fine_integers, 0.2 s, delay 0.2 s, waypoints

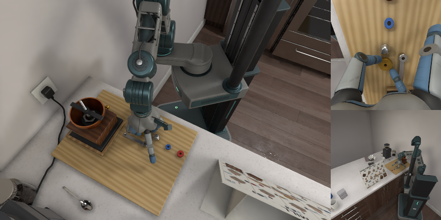R 362 299 944, 0 0 -100, 100 0 0, 37, tips 0 -28 158, 124 0 138, 0 28 157, -124 0 138. Base. Camera 377 648 1699, -13 -49 -87, -97 24 1
36239,29862,94438,22156,22254,14,3705,0,-2771,15754,12414,0,13803,0,2834,15736,-12378,0,13837,0,0,0

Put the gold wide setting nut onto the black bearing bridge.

36266,29829,94458,22156,22317,115,2549,0,-2091,15589,12350,0,13851,0,2045,15518,-12383,0,13797,30,3,0
